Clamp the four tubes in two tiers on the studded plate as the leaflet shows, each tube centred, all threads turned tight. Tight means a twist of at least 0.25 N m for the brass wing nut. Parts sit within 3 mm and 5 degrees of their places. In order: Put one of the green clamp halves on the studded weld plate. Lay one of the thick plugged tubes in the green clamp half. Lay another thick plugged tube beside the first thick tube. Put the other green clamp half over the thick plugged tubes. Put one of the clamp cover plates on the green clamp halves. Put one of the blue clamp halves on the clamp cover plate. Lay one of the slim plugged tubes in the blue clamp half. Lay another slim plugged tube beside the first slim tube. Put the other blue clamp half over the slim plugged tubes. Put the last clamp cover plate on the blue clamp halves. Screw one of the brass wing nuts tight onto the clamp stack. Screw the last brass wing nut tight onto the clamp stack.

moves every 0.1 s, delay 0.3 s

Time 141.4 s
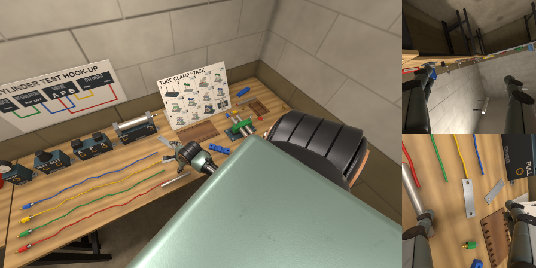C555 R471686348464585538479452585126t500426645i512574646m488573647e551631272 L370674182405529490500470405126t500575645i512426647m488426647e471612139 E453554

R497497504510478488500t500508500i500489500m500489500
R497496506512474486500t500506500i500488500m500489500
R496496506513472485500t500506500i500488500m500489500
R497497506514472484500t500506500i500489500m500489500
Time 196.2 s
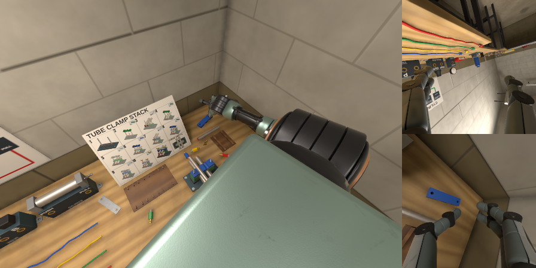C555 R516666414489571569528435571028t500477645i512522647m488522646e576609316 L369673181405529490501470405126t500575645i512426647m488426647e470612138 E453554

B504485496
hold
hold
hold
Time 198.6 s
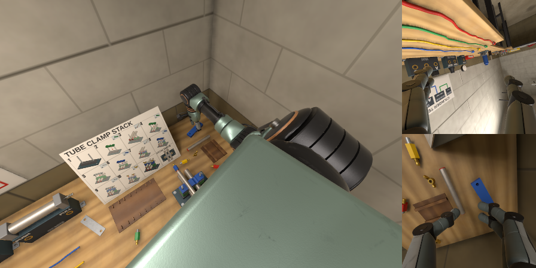C555 R494677388508599506461498592032t500475645i512524647m488525646e539618322 L370674181405529490500470405126t500575645i512426647m488426647e471612139 E453554

R494503491492495499500
hold
hold
hold
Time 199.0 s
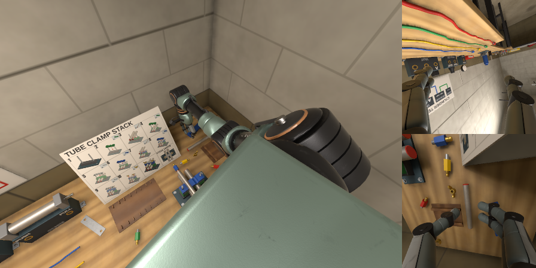C555 R487681379515597482443524579032t500475645i512524647m488525646e524614326 L370674181405529490500470405126t500575645i512426647m488426647e471612139 E453554

hold
R502507498i500499500
R504517496t500505499i500496499m500497500
R506526494t500502500i500498500m500498500
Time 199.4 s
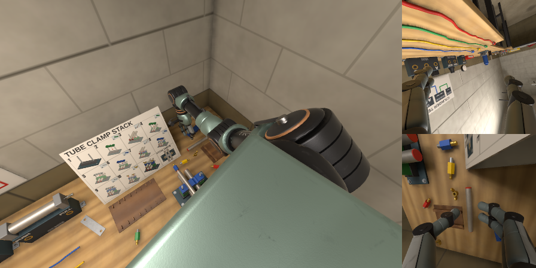C555 R486682378515597479442526577032t500475645i512524647m488525646e522613326 L370673181405529490500470405126t500575645i512426647m488426647e471612139 E453554

R507530493t500506498i500495499m500495499
R506529493501500500500t500499500i500501500m500499500
R506527494i500501500
R504520495
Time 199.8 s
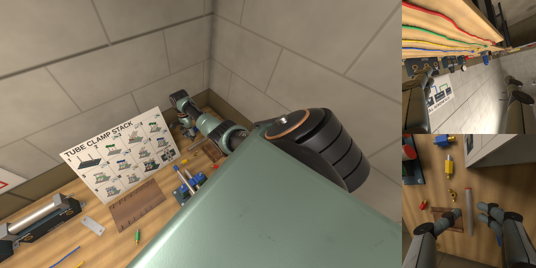C555 R488688377516597479442526577028t500477645i512522646m488523646e522613326 L370674181405529490500470405126t500575645i512426647m488426647e471612139 E453554

R503514496
R502507498
hold
hold
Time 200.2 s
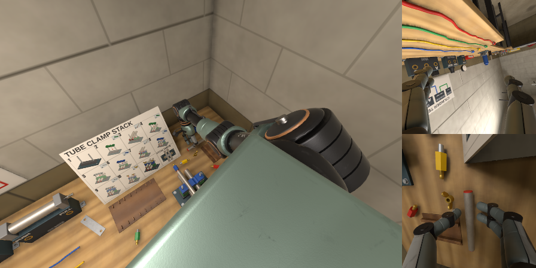C555 R490699375516597479442526577028t500477645i512522646m488522646e521614325 L370674181405529490500470405126t500575645i512426647m488426647e471612139 E453554

R501499499
Rt500503500i500496500m500497500
R500500500502500502500t500504500m500496500
R500500500505500504500
R500501500508500505500t500506499i500496499m500495499
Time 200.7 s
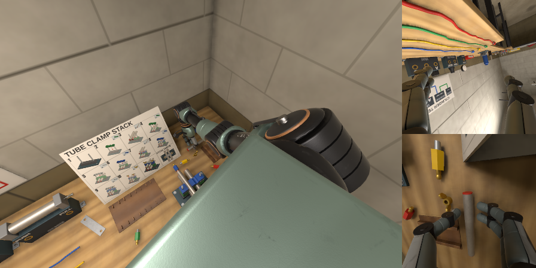C555 R490701375516597480442526577028t500477645i512522646m488522646e520614325 L370674181405529490500470405126t500575645i512426647m488426647e471612139 E453554

R500501500509500507500t500501500i500499500m500499500
R500501500509499507500t500507498i500494499m500495499
R500501500508500507500t500499501i500501501m500501501
R499501500507500506500
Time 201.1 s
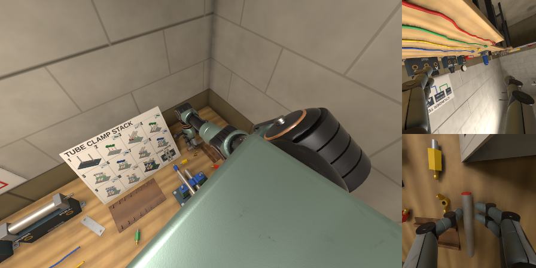C555 R490702375512598486441518579020t500481645i512518646m488518646e525617321 L370674181405529490500470405126t500575645i512426647m488426647e471612139 E453554

R500501500506500505500t500497502m500502501
Rt500498501
Rt500499500
hold
